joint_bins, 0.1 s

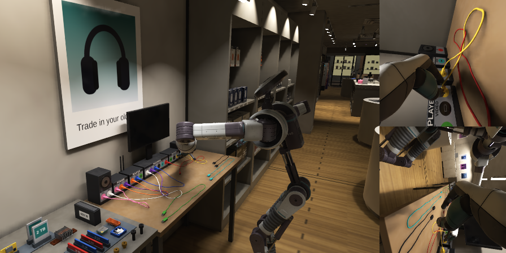R joints 98 104 -101 129 149 -47 -151, 417 -341 138, 61 44 -66, -50 86 11, 16, tips 21 33 153, 23 84 155, 9 54 92. L joints 111 31 -119 98 -16 -22 57, 815 -48 61, 76 -8 -64, -6 98 -19, 0, tips 7 -43 152, 25 -67 155, 9 -56 79. Torso joints 488. Base. Camera -318 1760 835, 49 -84 -24, -86 -50 1

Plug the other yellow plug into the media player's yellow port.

128 128 128 128 128 128 128 35 128 128 128 128 128 128 128 128 128 134 123 121 127 136 126 125 0 128 127 127 128 129 127 128 128 128 128 128 128 128
